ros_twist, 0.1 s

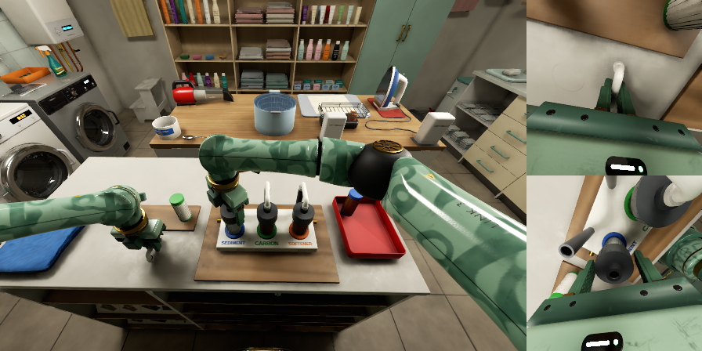R 437 91 132, 0 -1 -100, -72 -69 0, 68. L 384 328 28, 0 0 -100, -1 -100 0, 11. Base. Head 0 45. Camera 124 1 590, 71 0 -71, 1 -100 0

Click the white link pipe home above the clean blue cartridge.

right_twist: {linear: {x: 0.003, y: -0.003, z: -0.001}, angular: {x: -0.01, y: 0.01, z: 2.27}}
right_gripper: {position: 0.068}
left_twist: {linear: {x: -0.001, y: 0.003, z: 0.140}, angular: {x: 0.00, y: 0.00, z: 0.00}}
left_gripper: {position: 0.000}
cmd_vel: {linear: {x: 0.000, y: 0.000}, angular: {z: 0.00}}
head: {pan: 0.00, tilt: 0.00}
